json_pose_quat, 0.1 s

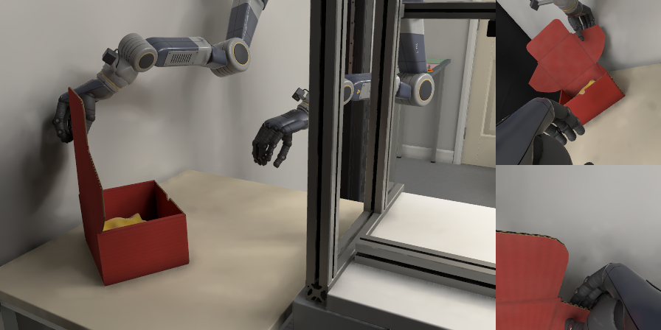R 746 -314 244, 40 6 -92, 44 -89 14, 14, tips 15 32 124, 21 61 125, 4 62 125, -12 62 122, -28 64 109. L 463 20 154, 31 -19 -93, -79 49 -36, 37, tips 15 -21 124, 21 -73 125, 4 -73 125, -13 -74 122, -28 -76 109. Base. Camera 1451 559 549, -81 -49 -34, -51 86 -3
{"right": {"position": [0.746, -0.314, 0.244], "rotation": [0.020, 0.950, 0.236, 0.204], "gripper": 0.014, "thumb": [0.015, 0.032, 0.124], "index": [0.021, 0.061, 0.125], "middle": [0.004, 0.062, 0.125], "ring": [-0.012, 0.062, 0.122], "little": [-0.028, 0.064, 0.109]}, "left": {"position": [0.463, 0.020, 0.154], "rotation": [0.089, -0.479, 0.859, -0.159], "gripper": 0.037, "thumb": [0.015, -0.021, 0.124], "index": [0.021, -0.073, 0.125], "middle": [0.004, -0.073, 0.125], "ring": [-0.013, -0.074, 0.122], "little": [-0.028, -0.076, 0.109]}, "base": [0.000, 0.000, 0.000]}

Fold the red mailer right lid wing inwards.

{"right": {"rotation": [0.020, 0.950, 0.235, 0.205], "gripper": 0.012, "thumb": [0.016, 0.035, 0.124], "middle": [0.004, 0.061, 0.125], "little": [-0.029, 0.062, 0.109]}, "left": {"position": [0.495, 0.006, 0.155], "rotation": [0.091, -0.479, 0.858, -0.159], "middle": [0.004, -0.074, 0.125], "little": [-0.028, -0.077, 0.109]}}
